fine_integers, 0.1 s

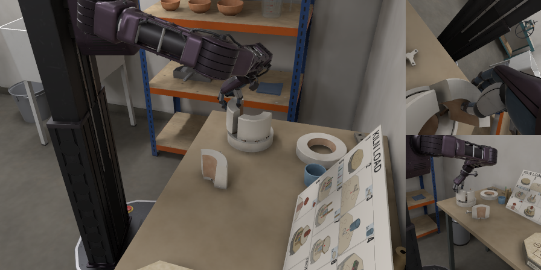R 405 5 121, 17 19 -97, -97 21 -13, 23, tips 16 26 105, 21 64 105, 3 62 104, -8 33 56, -17 33 50. Base. Camera 383 -1045 712, -6 83 -56, 100 6 -2
40476,464,12064,-18303,22359,617,2349,1556,2649,10528,2062,6355,10500,262,6163,10369,-828,3343,5578,-1748,3270,4963,0,0,0

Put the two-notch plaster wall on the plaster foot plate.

41029,336,11917,-18224,22373,174,853,1697,5805,9102,1928,4809,10103,336,4767,9818,-834,3351,5605,-1720,3269,4946,11,3,0
